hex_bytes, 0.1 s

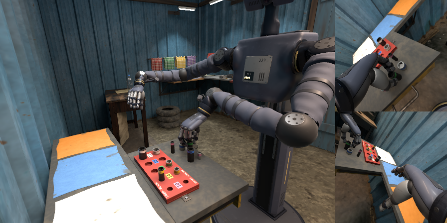R -171 255 948, -3 94 -34, -8 -34 -94, 96, tips 15 -12 123, 21 106 124, 4 106 125, -13 107 122, -28 104 102. L 77 357 698, -1 100 0, 97 1 26, 24, tips 15 -27 125, 24 -66 126, 7 -67 125, -10 -40 66, -22 -39 59. Base. Camera 1207, -2 29 96, 100 5 0

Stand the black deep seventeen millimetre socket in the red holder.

800800800800800800000800800800800800800800800800800800800800800800800800800800800800F4C8007F180080081580080080F800800800800800800800800800800
